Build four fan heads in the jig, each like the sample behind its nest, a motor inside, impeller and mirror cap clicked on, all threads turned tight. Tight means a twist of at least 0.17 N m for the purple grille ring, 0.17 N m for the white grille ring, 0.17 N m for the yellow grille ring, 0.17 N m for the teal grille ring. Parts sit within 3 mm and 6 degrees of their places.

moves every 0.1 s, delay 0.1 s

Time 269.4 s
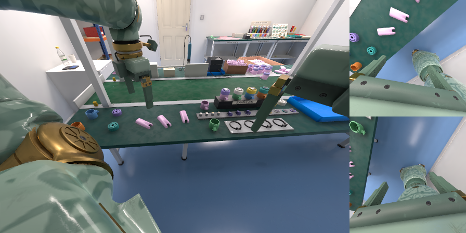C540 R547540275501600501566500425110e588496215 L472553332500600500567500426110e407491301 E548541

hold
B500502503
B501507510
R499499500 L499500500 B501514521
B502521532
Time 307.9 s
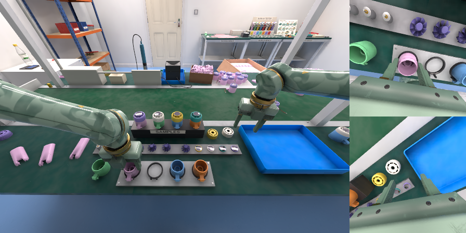C542 R575593334500600500594500466066e616525275 L461608298500600500600500498049e398520285 E500542

L500501500
L500500500500500500513
hold
L500499499
hold
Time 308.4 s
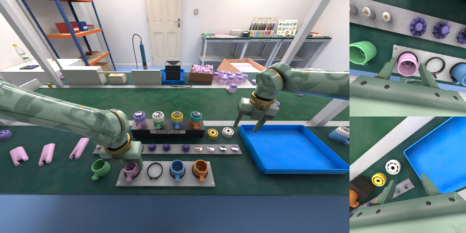C542 R575593333500600500594500466066e616525275 L461608298500600500600500498062e398520285 E500542

L500497499
L500491500
L500482500
R500499499 L499470500
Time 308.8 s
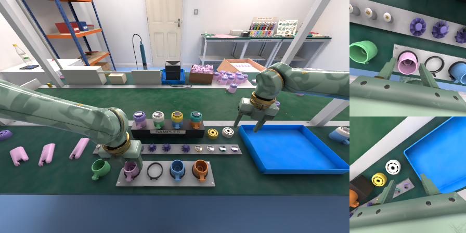C542 R575593333500600500594500466066e616525275 L461604298500600500600500498062e397517283 E500542

L495463499500501500500
L482469500500504500500
L467482501500507500504
L455498502499509500500
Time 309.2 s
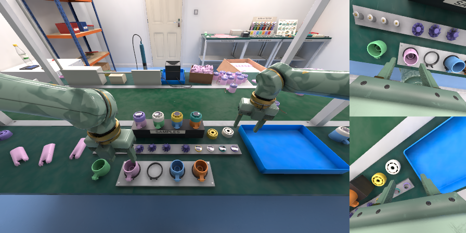C542 R575593333500600500594500466066e616525275 L452592298501600500600499491066e389513275 E500542

L452508503500509501500
L454512502500509501500e467528471
L460513502500508501500e471528473
L472515501500506501500
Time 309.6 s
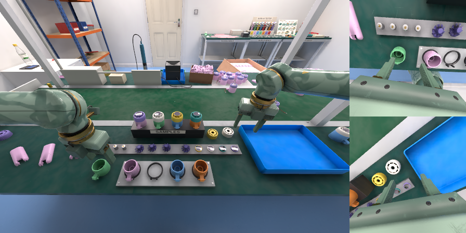C542 R575593334500600500594500466066e616525275 L435596299501600500598499480066e375524262 E500542

L486515500
L496509500
L499503499500500500500
hold
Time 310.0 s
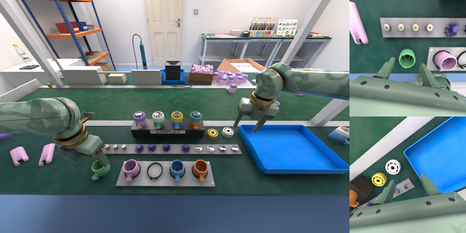C542 R575593334500600500594500466066e616525275 L432600299500600500597500478066e373527260 E500542

hold
L500500500
hold
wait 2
L500509499
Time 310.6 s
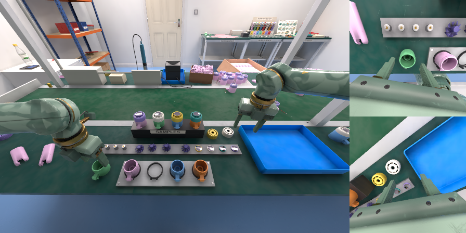C542 R575593334500600500594500466066e616525275 L432600299500600500597500478066e373527260 E500542

L500518499
L499521499
L499518500
L500511500
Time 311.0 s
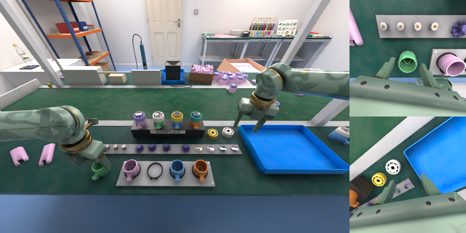C542 R575593333500600500594500466066e616525275 L431608299500600499597500478066e373530262 E500542

hold
hold
L500500499500500500474
hold
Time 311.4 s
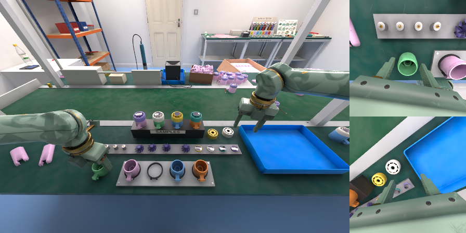C542 R575593334500600500594500466066e616525275 L431609299500600500597500478060e374531262 E500542

hold
hold
L500498500
L500489500
L502478500
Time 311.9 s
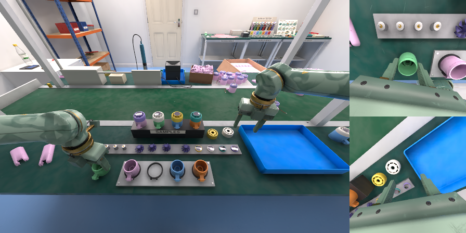C542 R575593333500600500594500466066e616525275 L431608299500600499597500478049e373530262 E500542

L509467499500499500500
L519463498500497500500
L535472498500496500500
L549486498500494500500e534473535
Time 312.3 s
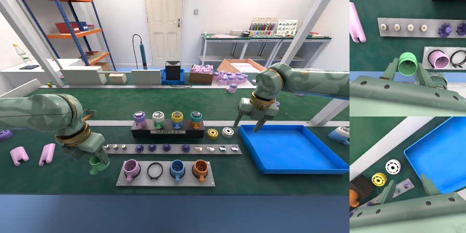C542 R575593334500600500594500466066e616525275 L442595299500600500598500482049e377522266 E500542

L556495498500493500500
L558497497500492500500
L558498496500493499500
L557500497500493499500
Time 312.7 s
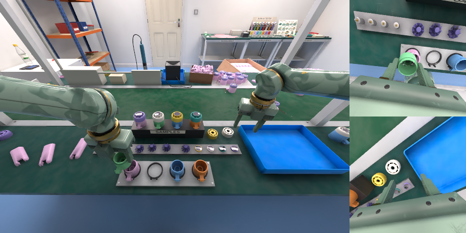C542 R575594334500600500594500466066e616525275 L463594298499600500600501491049e397513282 E500542

L554504498500493499500
L547510498500494499500
L530516498500496499500
L513518500
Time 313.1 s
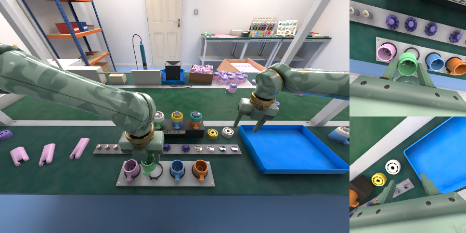C542 R575594334500600500594500466066e616525275 L481597297499600500600501499049e416512291 E500542

L503513500
L500505500
hold
hold
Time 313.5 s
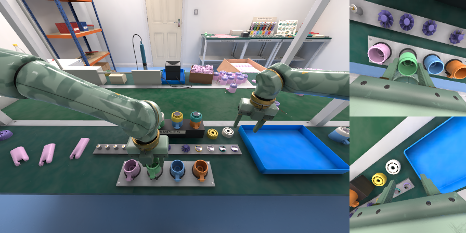C542 R575594334500600500594500466066e616525275 L482601297500600500600500500049e417514292 E500542

hold
L500506500500501500500
L501512500
L501513499500501500500
L500512499
